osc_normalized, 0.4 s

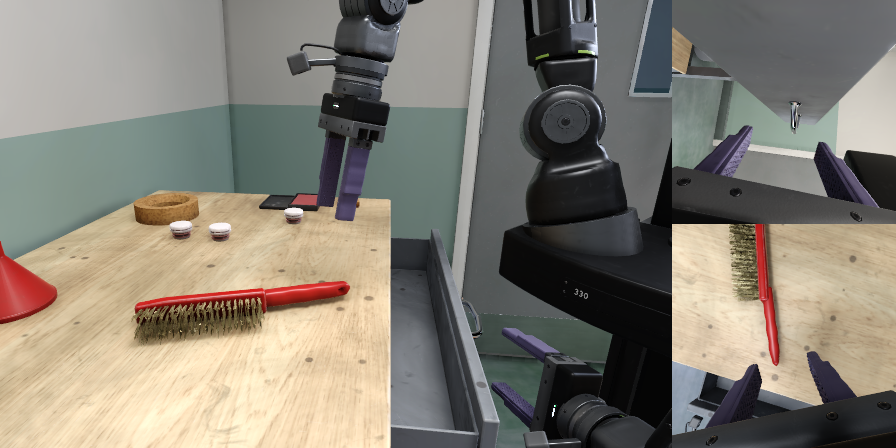R 405 -325 1038, 17 -6 -98, -26 -97 2, 58. L 207 -149 795, -42 -89 -15, -21 -7 98, 77. Camera 765 131 1202, -59 -74 -32, -79 62 1

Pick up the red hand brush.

[0.207, 0.024, -0.391, -0.016, -0.104, -0.123, -0.05, 0.350, 0.348, 0.311, 0.270, 0.041, 0.122, -1.00]
